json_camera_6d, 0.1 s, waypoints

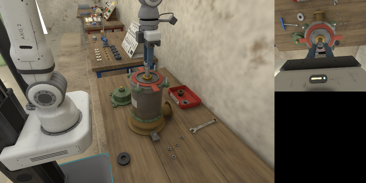R 42 -123 587, 1 81 58, 30 55 -78, 31. Base. Camera 582, -2 -82 -58
{"arm": {"position": [0.042, -0.123, 0.587], "rotation": [0.954, -0.181, 0.237, 0.298, 0.554, -0.777], "gripper": 0.031}, "base": [0.000, 0.000, 0.000]}

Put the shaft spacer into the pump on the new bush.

{"arm": {"position": [0.043, -0.117, 0.592], "rotation": [0.952, -0.188, 0.240, 0.304, 0.551, -0.777], "gripper": 0.000}, "base": [0.000, 0.000, 0.000]}
